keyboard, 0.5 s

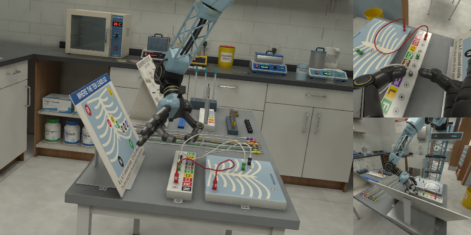R 51 402 1335, 21 63 -75, -96 0 -27, 25, tips 0 -25 157, 30 123 158, 0 23 160, -30 124 157. Camera 1298, 2 24 97, 100 -9 0

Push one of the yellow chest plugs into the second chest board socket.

> d42 r44 w44 i9 e17 j2 x1 index 0 1 -1
